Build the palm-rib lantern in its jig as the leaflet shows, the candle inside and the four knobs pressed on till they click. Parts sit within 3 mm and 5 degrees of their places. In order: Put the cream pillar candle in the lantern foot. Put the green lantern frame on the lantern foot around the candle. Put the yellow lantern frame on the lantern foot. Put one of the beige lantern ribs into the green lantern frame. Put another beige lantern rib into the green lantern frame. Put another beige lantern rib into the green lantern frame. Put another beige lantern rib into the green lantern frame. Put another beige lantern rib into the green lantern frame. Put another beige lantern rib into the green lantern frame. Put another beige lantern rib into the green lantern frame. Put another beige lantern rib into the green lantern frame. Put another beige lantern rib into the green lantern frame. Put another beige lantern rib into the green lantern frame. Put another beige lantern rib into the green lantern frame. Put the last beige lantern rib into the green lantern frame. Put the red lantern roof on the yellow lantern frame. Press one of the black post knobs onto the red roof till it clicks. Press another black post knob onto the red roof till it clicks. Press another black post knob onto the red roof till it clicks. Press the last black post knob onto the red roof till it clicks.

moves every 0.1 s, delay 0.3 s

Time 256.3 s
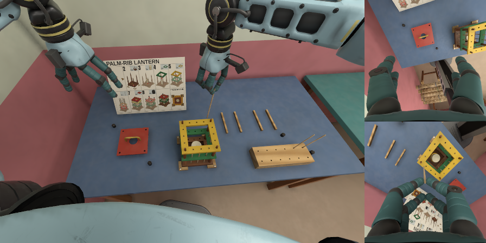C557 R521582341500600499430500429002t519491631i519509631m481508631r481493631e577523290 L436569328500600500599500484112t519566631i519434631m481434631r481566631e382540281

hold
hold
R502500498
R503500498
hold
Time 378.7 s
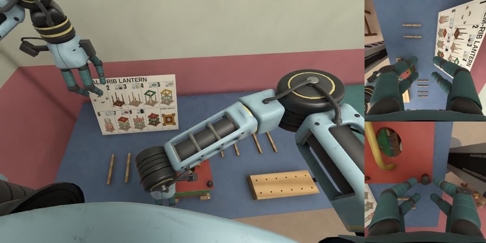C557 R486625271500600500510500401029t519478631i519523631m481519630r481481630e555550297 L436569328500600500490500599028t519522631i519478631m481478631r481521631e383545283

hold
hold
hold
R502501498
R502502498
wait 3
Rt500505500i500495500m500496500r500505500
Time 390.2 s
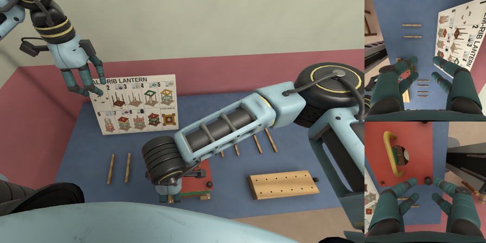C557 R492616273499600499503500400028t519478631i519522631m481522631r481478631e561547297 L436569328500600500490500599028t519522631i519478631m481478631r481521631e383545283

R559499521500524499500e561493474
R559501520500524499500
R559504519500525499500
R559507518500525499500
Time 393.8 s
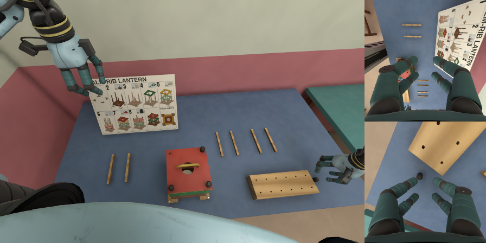C557 R652657293499600500435500576028t519478631i519522631m481522631r481478631e625555238 L436569328500600500490500599028t519522631i519478631m481478631r481521631e382545283

hold
hold
hold
hold
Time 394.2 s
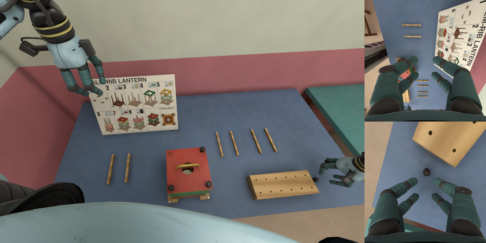C557 R657661291500600500441500581028t519478631i519522631m481522631r481478631e624558242 L436569328500600500490500599028t519522631i519478631m481478631r481521631e382545283

hold
hold
R498499499
hold
R498499499
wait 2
R499499500
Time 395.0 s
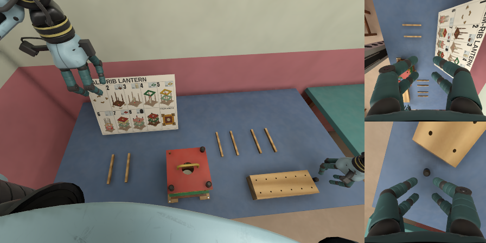C557 R657661291500600500441500581028t519478631i519522631m481522631r481478631e624557241 L436569328500600500490500599028t519522631i519478631m481478631r481521631e382545283

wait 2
R498511500
R497523501
R497530501
R498530501
R499522500
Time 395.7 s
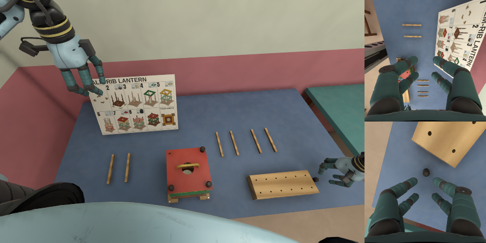C557 R657661292500600500441500581028t519478631i519522631m481522631r481478631e624558242 L436569328500600500490500599028t519522631i519478631m481478631r481521631e382545283

R499514499
R499506499
hold
hold
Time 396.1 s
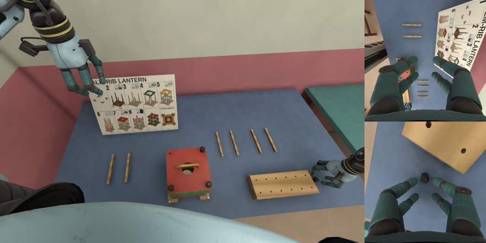C557 R656671292500600499441500581028t519478631i519522631m481522631r481478631e621564247 L436569328500600500490500599028t519522631i519478631m481478631r481521631e382545283

hold
Rt500509500i500496500m500495500r500504500
hold
Rt500504500i500495500m500495500r500504500
Rt500503500i500496500m500495500r500504500
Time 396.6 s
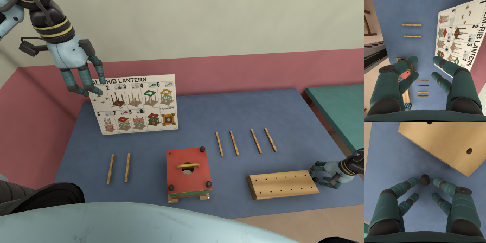C557 R656673292500600500441500581028t519478631i519522631m481522631r481478631e621566248 L436569328500600500490500599028t519522631i519478631m481478631r481521631e382545283

Ri500495500m500496500r500504500
Rt500501500i500498500r500504500
Rt500502499i500496499m500497499r500502499
Ri500495498m500497498r500503499
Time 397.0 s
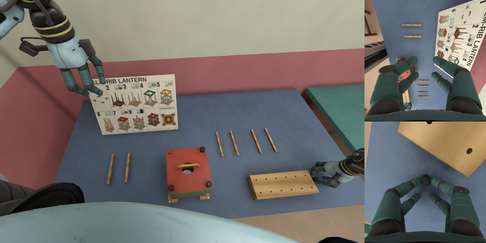C557 R656673292500600500441500581018t519484631i519518631m481516631r481483631e621566248 L436569328500600500490500599028t519522631i519478631m481478631r481521631e382545283

Rt500504499i500494498m500496499r500503499
Rm500497499
hold
hold
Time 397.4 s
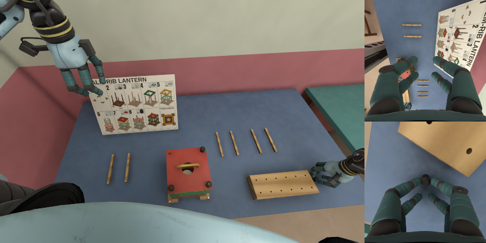C557 R656673292500600500441500581016t519485631i519517631m481513630r481486630e621566248 L436569328500600500490500599028t519522631i519478631m481478631r481521631e382545283

R500488499
R498477499
R490464500500498500500
R478458501500495501500
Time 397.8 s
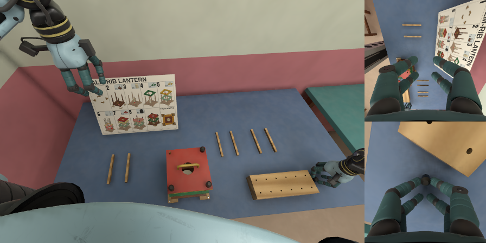C557 R656673292500600500441500581015t519485631i519517631m481510630r481488630e621566248 L436569328500600500490500599028t519522631i519478631m481478631r481521631e382545283

R462460504500491501500
R449466505500487500500
R439472506500484500500
R435475507500483500500
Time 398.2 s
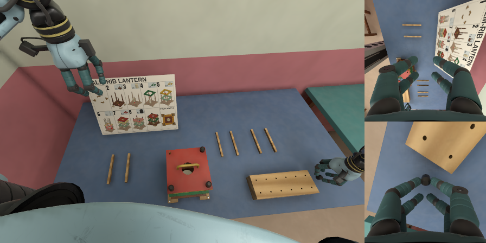C557 R652662292500600500439500579015t519485631i519517631m481510629r481488630e624558242 L436569328500600500490500599028t519522631i519478631m481478631r481521631e382545283

R433476507500483501500
R433476507500483501500
R433476507500483501500
R432477507500483501500
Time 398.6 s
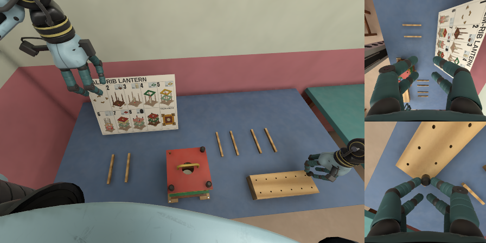C557 R634653295501600500426501567015t519485631i519517631m481510629r481488630e626553233 L436569328500600500490500599028t519522631i519478631m481478631r481521631e382545283

R432477507500483501500e501495513
R432477507500483501500
R433477506499482501500
R433477506499482501500
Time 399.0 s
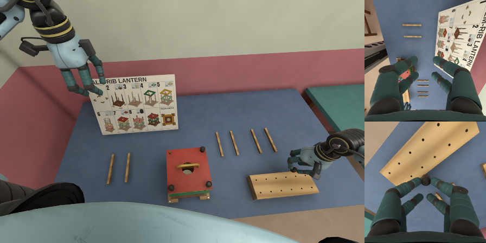C557 R612645297501600500415501552015t519485631i519517631m481510629r481488630e626552232 L436569328500600500490500599028t519522631i519478631m481478631r481521631e382545283

R433477506499483501500
R433477506500483501500
R433478506500483501500
R433478506500483501500e485493548
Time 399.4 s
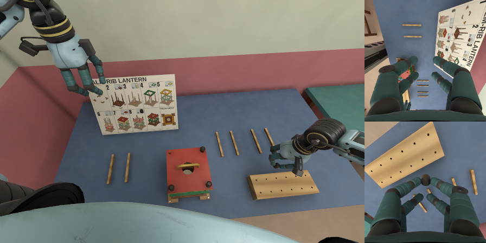C557 R590637299501600500406501534015t519485631i519517631m481510629r481488630e626550238 L436569328500600500490500599028t519522631i519478631m481478631r481521631e382545283

R433477506500483501500e480492552
R434477506500483501500e476489552
R434477506500483501500
R434477506500483501500
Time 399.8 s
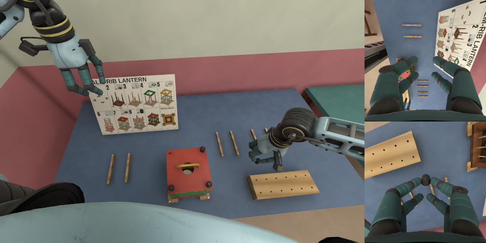C557 R568630301501600500401501516015t519485631i519517631m481510629r481488630e623549252 L436569328500600500490500599028t519522631i519478631m481478631r481521631e382545283

R434478506500483501500
R433480507500482501500
R433483507500482501500e450493546
R432487507500482501500
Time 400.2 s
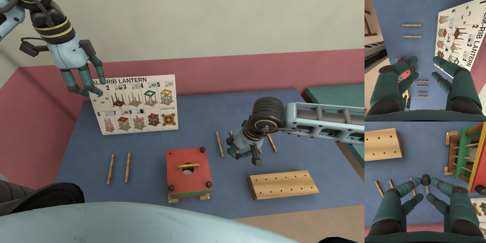C557 R547623304501600500400501496015t519485631i519517631m481510629r481488630e614546269 L436569328500600500490500599028t519522631i519478631m481478631r481521631e382545283

R431492506500482501500
R431496506500482501500
R431499506501482501500
R431502506501482501500
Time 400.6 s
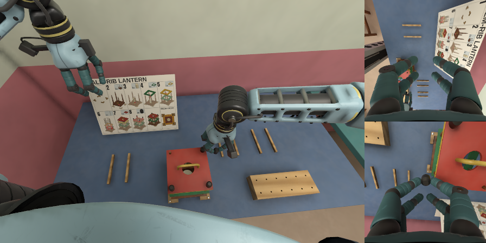C557 R525617306501600499403501476015t519485631i519517631m481510629r481488630e598544284 L436569328500600500490500599028t519522631i519478631m481478631r481521631e383545283

R432505507501482501500
R434507507501483501500
R444507506501486501500
R457506504501489502500
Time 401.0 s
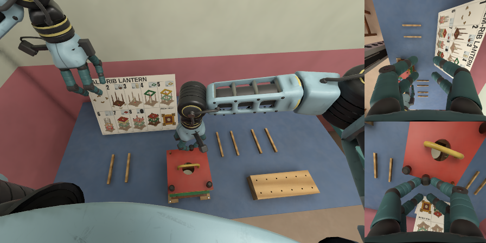C557 R502617308501600499410501457015t519485631i519517631m481510629r481488630e578545294 L436569328500600500490500599028t519522631i519478631m481478631r481521631e383545283

R475503502501493502500
hold
R498500500
hold
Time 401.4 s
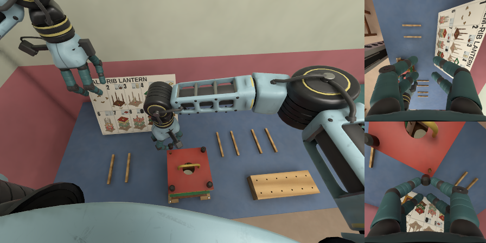C557 R484619310501600499418500443015t519485631i519517631m481510629r481488630e559548297 L436569328500600500490500599028t519522631i519478631m481478631r481521631e383545283

hold
hold
hold
hold
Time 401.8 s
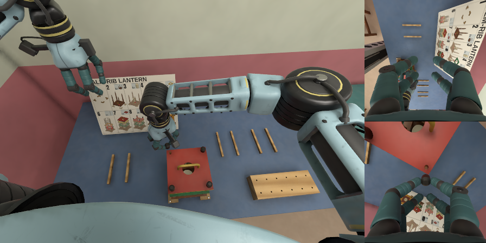C557 R482619310500600500419500442015t519485631i519517631m481510629r481488630e556549297 L436569328500600500490500599028t519522631i519478631m481478631r481521631e383545283

R503500499
hold
hold
hold
hold
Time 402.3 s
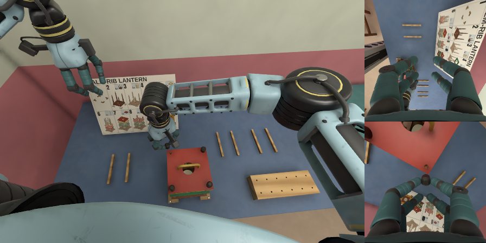C557 R482620310500600500419500442015t519485631i519517631m481510629r481488630e556549297 L436569328500600500490500599028t519522631i519478631m481478631r481521631e383545283

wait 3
R504502493t500507497i500490497m500495498r500505498
R507505488t500510496i500485495m500490496r500510496
R508506486t500511495i500483493m500489495r500511495
R507505488t500511496
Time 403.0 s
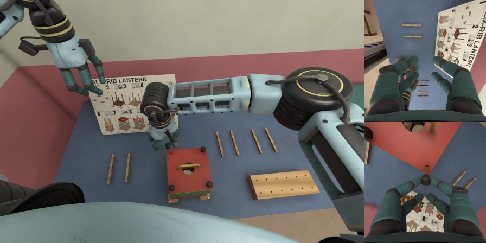C557 R483620310500600500419500442015t519485631i519517631m481510629r481488630e557549297 L436569328500600500490500599028t519522631i519478631m481478631r481521631e383545283

hold
R502502496
R501502498
R501503498
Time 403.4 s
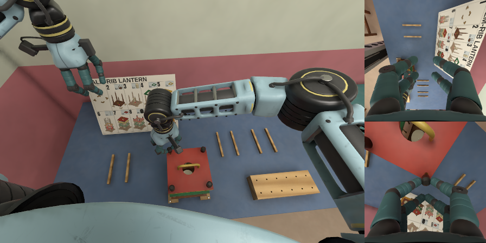C557 R484622307499600500419500442013t519487630i519516631m481505628r481493628e559549297 L436569328500600500490500599028t519522631i519478631m481478631r481521631e383545283

R501504498
R501504499
Rt500509497i500484494m500494498r500506498
R501501499
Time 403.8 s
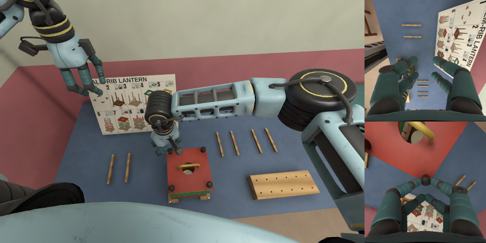C557 R485622306500600500419500442013t519487630i519516631m481505628r481493628e559550297 L436569328500600500490500599028t519522631i519478631m481478631r481521631e383545283

hold
Ri500485495m500495498r500505498
Rt500508497i500487495m500496498r500504498
Rm500497498r500503498
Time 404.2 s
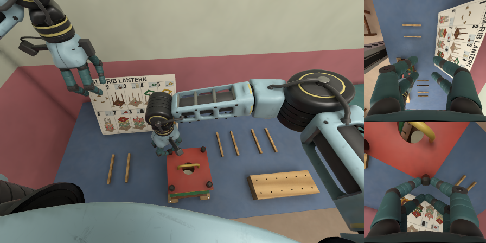C557 R485623306500600500419500442013t519486631i519516631m481505628r481493628e559550297 L436569328500600500490500599028t519522631i519478631m481478631r481521631e383545283

R501500499t500507498i500489496m500498499r500502499
R501502499m500499499r500502499
R501504499m500498499
R501505499
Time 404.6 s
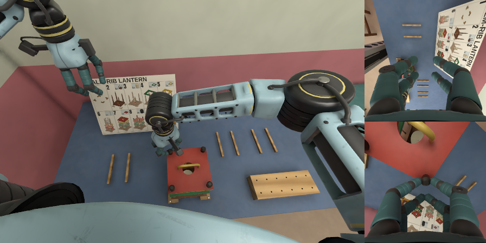C557 R485624306500600500419500442014t519486631i519516631m481506628r481493628e559550297 L436569328500600500490500599028t519522631i519478631m481478631r481521631e383545283

R501508499t500506497m500498499r500501499
R501511499t500506498i500490497m500499500
R501513498r500501500
R501511499t500508497i500487495m500496498r500504498
